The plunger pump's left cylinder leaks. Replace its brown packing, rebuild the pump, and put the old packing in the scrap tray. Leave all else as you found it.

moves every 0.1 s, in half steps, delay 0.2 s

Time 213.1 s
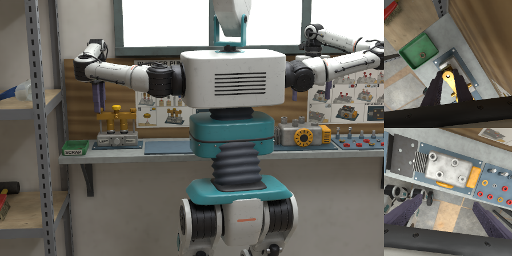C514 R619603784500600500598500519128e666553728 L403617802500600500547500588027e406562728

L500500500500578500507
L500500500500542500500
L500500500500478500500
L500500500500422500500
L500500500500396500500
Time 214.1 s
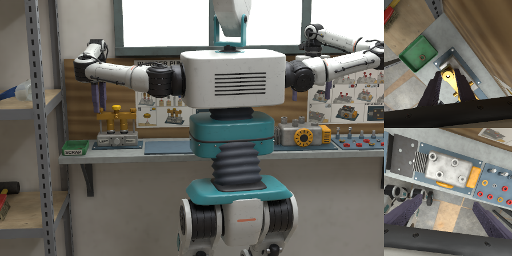C514 R619603784500600500598500519128e666553728 L403618802500600500537500593034e406562728

L500500500500392500500
L500500500500396500488
L500500500500422500500
L500500500500458500500
L500500500500522500500
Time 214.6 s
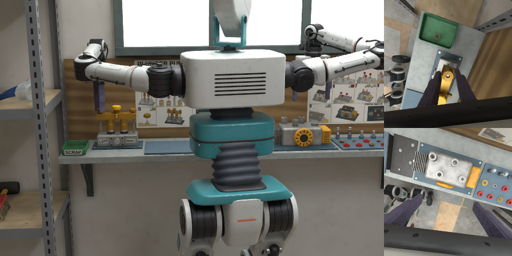C514 R619603784500600500598500519128e666553728 L403618802500600500442500582034e406563728

L500500500500578500500
L500500500500604500500
L500500500500608500500
L500500500500608500500
L500500500500608500500e500494500
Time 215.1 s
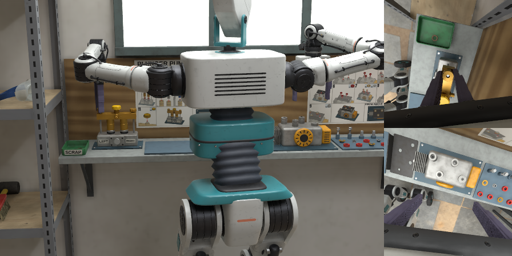C514 R619603784500600500598500519128e666553728 L403618802500600500469500595027e406563728

L500500500500608500500
L500500500500608500500
L500500500500608500500
L500500500500602500510
L500500500500578500507
